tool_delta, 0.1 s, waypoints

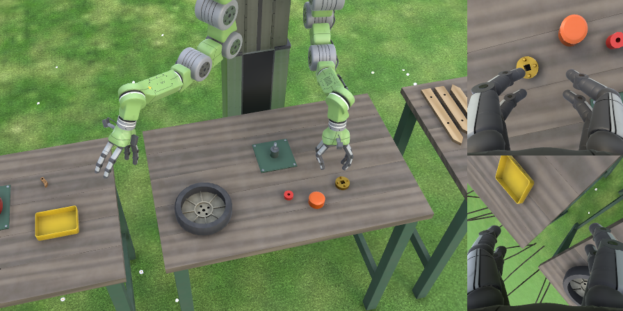R -391 1408 1109, -28 88 -38, 47 47 74, 126, tips 18 -74 147, 18 74 147, -18 74 147, -18 -74 147. L 350 1505 1191, 1 95 -31, -100 2 3, 60, tips 19 38 147, 18 -38 147, -18 -38 147, -18 38 147. Base. Camera 1593, 0 77 63, 100 0 0

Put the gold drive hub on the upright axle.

R499500500500500501500i500500500m500500500r500500500 L515458536503483488501t500500501i500499500m500500499r500500499 B500500500
